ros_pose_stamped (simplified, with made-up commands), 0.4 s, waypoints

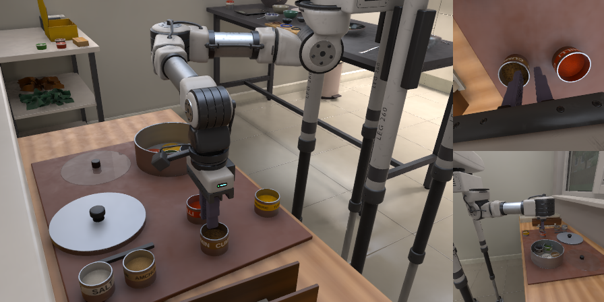R 632 243 64, 1 0 -100, 1 -100 0, 20. Base. Camera 857 804 534, -37 -80 -48, -91 41 1
pose: {position: {x: 0.6320, y: 0.2431, z: 0.0640}, orientation: {x: 1.000, y: 0.004, z: 0.003, w: 0.001}}
gripper: {position: 0.0196}
base: {forward: 0.0000, left: 0.0000, turn_left: 0.000}

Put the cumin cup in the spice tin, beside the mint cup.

pose: {position: {x: 0.6320, y: 0.2430, z: 0.0518}, orientation: {x: 1.000, y: 0.004, z: 0.003, w: 0.001}}
